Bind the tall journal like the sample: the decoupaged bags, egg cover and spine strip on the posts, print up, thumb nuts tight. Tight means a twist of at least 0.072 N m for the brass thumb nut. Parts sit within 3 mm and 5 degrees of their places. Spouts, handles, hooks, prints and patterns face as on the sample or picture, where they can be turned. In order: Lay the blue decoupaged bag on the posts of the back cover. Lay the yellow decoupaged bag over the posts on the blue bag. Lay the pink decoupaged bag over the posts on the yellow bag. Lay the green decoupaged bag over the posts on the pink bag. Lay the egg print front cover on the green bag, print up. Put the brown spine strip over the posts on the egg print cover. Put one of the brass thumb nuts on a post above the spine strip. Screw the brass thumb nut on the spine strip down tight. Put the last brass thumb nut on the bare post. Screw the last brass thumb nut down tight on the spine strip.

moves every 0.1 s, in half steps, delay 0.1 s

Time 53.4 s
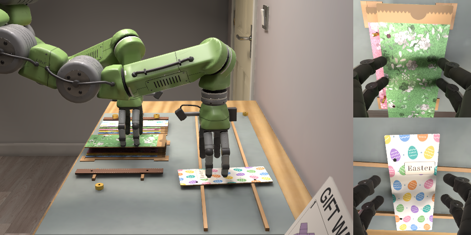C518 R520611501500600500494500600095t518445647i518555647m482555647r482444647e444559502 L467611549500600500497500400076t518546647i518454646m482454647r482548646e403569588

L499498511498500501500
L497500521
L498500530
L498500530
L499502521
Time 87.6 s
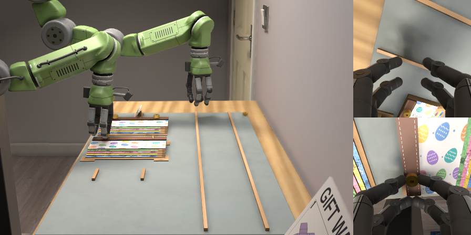C518 R442614566490599502482500402014t518485646i518515646m482507643r482493643e376566541 L518605622500600500532500405030t518523647i518477647m482477647r482523646e443558630

R506498513500612500500
R510498511500612500500
R511500508500612500500
R512500506500612500500
R512500503500612500500
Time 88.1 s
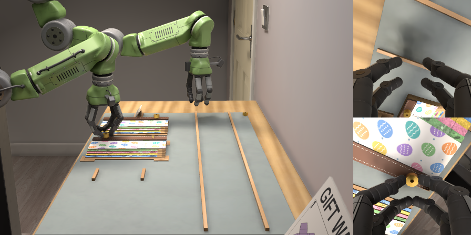C518 R445614569496599509406500465014t518485646i518515646m482507643r482493643e377574541 L518605623500600500532500405030t518523647i518477647m482477647r482523646e443557630

R513500500500612500500e503522501 Le502498499
R512498497500612500500
R513498494500612500500
R512500492500612500500e504514503
R508500489500612500500
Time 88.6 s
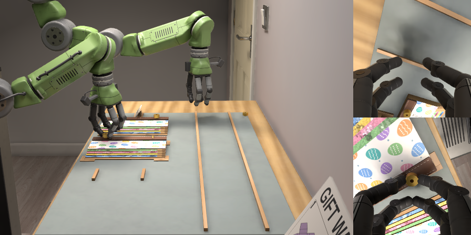C518 R449614569506599508422500562014t518485646i518515646m482507643r482493643e377580541 L518605623500600500532500405030t518523647i518477647m482477647r482523646e443557630

R505498487500612500500
R504498485500612500500e502502504
R500500487500612500500e501494502
R498500486500612500500e500486500 Le502500499
R493498486500610500500
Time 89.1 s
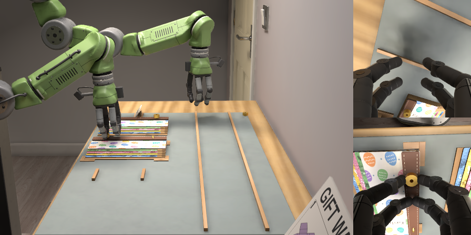C518 R450614565510600500503500600014t518485646i518515646m482507643r482493643e377581541 L519605623500600500532500405030t518523647i518477647m482477647r482523646e443557630

R491498486500612500500
R490500489500612500500
R487498491500612500500
R484498494500612500500
R483498497500612500500
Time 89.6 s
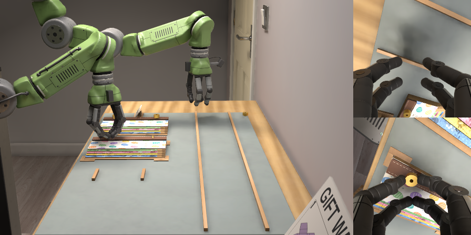C518 R448614562505600491587500550014t518484646i518515646m482507643r482493643e378581542 L518605623500600500532500405030t518523647i518477647m482477647r482523646e443557630

R484498499500610500500
R483498501500608500500
R486498504500592500500
R490498502500570500500
R495498503500538500500
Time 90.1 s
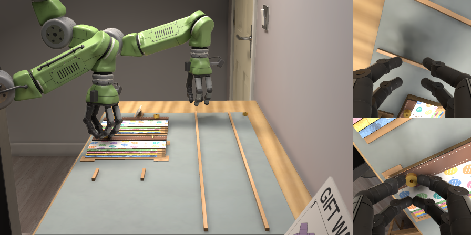C518 R444614561495599491590500457014t518485646i518515646m482507643r482493643e378574542 L518605622500600500532500405030t518523647i518477647m482477647r482523646e443557630

R496498502
hold
hold
Rt500506498i500491497m500498499r500502499
R499498498501492497500t500502499i500497499m500499500r500501500
R501496497501472497500t500499500i500501500m500501500r500499500
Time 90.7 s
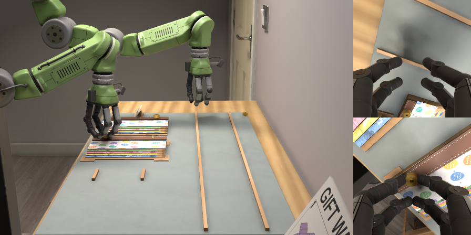C518 R444614562494599492582500442015t518485646i518515646m482507643r482493643e378573542 L518605622500600500532500405030t518523647i518477647m482477647r482523646e443557630

R505494497500448500500t500499500i500501500r500498500
R510494498500420500500t500498500i500502500m500502500r500498500
R512496497500400500500t500498500i500502500m500503500r500497500
R513498498500390500500t500496500i500504500m500508501r500493501
R512498501500388500500t500496500i500504500m500510502r500490502
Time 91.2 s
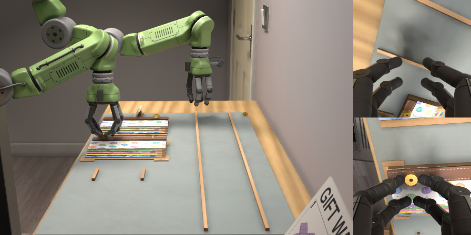C518 R447613561500600490600500505021t518481646i518518646m482509643r482491643e377573541 L518605623500600500532500405030t518523647i518477647m482477647r482523646e443557630

R512498506500388500500t500498500m500509503r500490503
R511500508500390500500t500499500i500502500m500507502
R508500512500390500500r500496501
R506498513502390499500m500503501r500498501
R503498512502388499500r500498501
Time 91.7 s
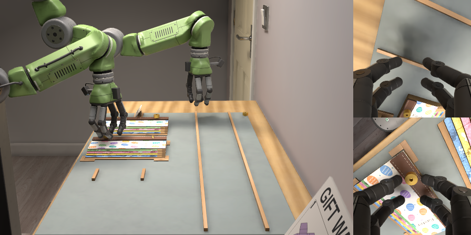C518 R450613563508600494556501583028t518478647i518522646m482520646r482480646e375571541 L518605623500600500532500405030t518523647i518477647m482477647r482523646e443557630

R500498513499388498500
R496500515499390498500
R493500514500390500500
R493498512500390500500
R490498511500388500500
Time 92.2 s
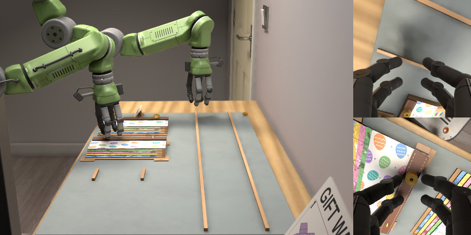C518 R450613567508600505450500587028t518478647i518522646m482522647r482478647e373569540 L518605623500600500532500405030t518523647i518477647m482477647r482523646e443557630

R486498509500388500500
R483498506500388500500
R484498503502388499500e505494502
R483500501502388499500e510502502
R484500499500388500500e511502504
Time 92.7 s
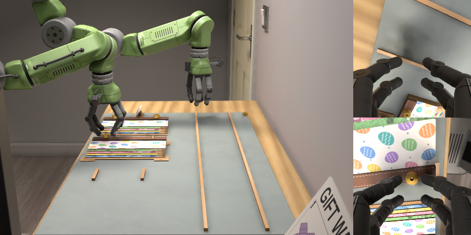C518 R446613569500599510400500502028t518478647i518522646m482522647r482478647e374565540 L518606623500600500532500405030t518523647i518477647m482477647r482523646e443557630

R484498494500390500500e511498504
R485500492500390500500e508492503 Le502502499
R486500489500388500500e508494503
R490498487500388500500e508496503
R491498486500388500500e506494504 Le502500499
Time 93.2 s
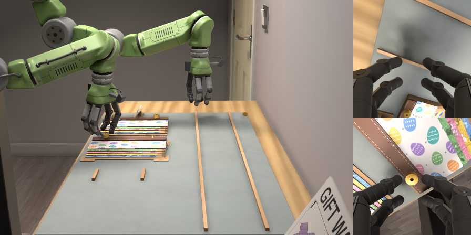C518 R442613568491599506446500416028t518478647i518522646m482522647r482478647e375564540 L518605623500600500532500405030t518523647i518477647m482477647r482523646e443558630

R496500486500388500500e505496502
R498502486500392500500e503502501
R498502487500408500500
R500504491500432500500
R500502496500462500500
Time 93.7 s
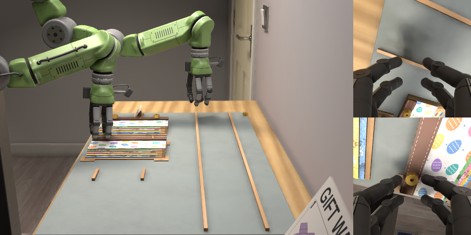C518 R442614564490599496535500406028t518478647i518522646m482522647r482478647e376563541 L518605623500600500532500405030t518523647i518477647m482477647r482523646e443558630

R499500498
hold
hold
Rt500503500i500498500m500497500r500503500
R496498500500504500500t500505500i500495500m500495500r500506500
R496500500500506500500
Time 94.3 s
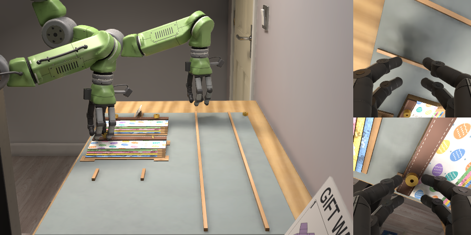C518 R442614563491599495545500411027t518478647i518522646m482521647r482478647e376562541 L518605623500600500532500405030t518523647i518477647m482477647r482523646e443558630

R498500501500510500500t500505500i500495500m500495500r500506500
R497500504500530500500t500504500i500495500m500495500
R496498506500556500500t500503499i500496499m500496499r500505498
R496498511499586498500t500505497i500491496m500492496r500509496
R498500514499606498500t500508496i500487494m500489495r500512494
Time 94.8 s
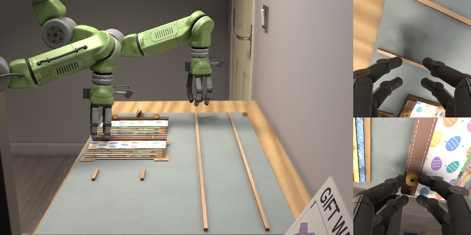C518 R442614565490599498515500401016t518484647i518516647m482513646r482487646e376564541 L518605623500600500532500405030t518523647i518477647m482477647r482523646e443558630

R503500516500616500500i500488495r500509496e503524501
R505498515502620499500t500509497i500488496r500506498e502514499
R509498514500620500500 Le498492501
R510498511500620500500
R512498507500620500500
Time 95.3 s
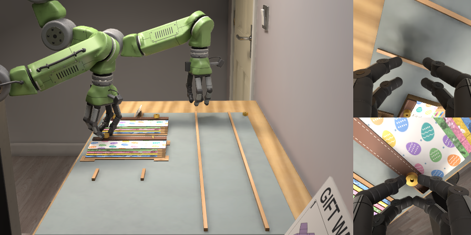C518 R444614569494599508420500440014t518485646i518516646m482507643r482494643e376570541 L518605622500600500532500405030t518523647i518477647m482477647r482523646e443558630

R513498505500618500500
R513498500500618500500
R514498498500618500500
R513498494500620500500
R511498490500620500500
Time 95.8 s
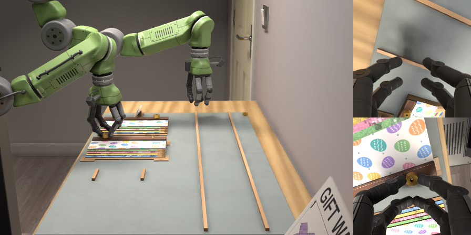C518 R448614569503599510405500533014t518485646i518515646m482507643r482494643e377579541 L518605622500600500532500405030t518523647i518477647m482477647r482523646e443557630

R510500489500620500500e503508501
R507500486500618500500e499498503
R502498486500618500500e500496500
R499498485500620500500e504496503
R497498484500620500500e503488501 Le502500499
